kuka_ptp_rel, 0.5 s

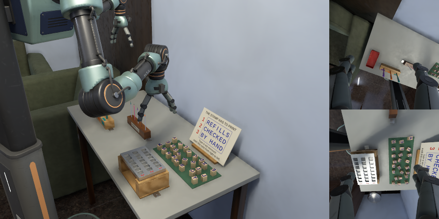R joints -19 24 125 23 -104 35, 310 -305 236, -1 0 -100, 94 -35 -1, 126, tips 0 -75 146, 12 74 147, -12 74 147. L joints 53 0 55 0 -108 90, 656 237 375, 0 0 -100, 0 -100 0, 126, tips 0 75 145, 12 -74 147, -12 -74 147. Torso joints 922. Base. Camera -433 -934 733, 70 56 -44, 62 -78 -1

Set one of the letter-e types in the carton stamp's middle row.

R: PTP_REL {A1 1.64, A2 -3.42, A3 -3.60, A4 -3.24, A5 1.21, A6 -0.99}
R: GRIP(105.0)
R: SET_thumb({thumb_x 0.0, thumb_y 13.7, thumb_z 0.3})
R: SET_index({index_x 0.0, index_y -13.9, index_z 0.3})
R: SET_middle({middle_x 0.0, middle_y -13.9, middle_z 0.3})
L: PTP_REL {A1 0.09, A2 0.02, A3 -0.20, A4 0.02, A5 0.10, A6 -0.01}
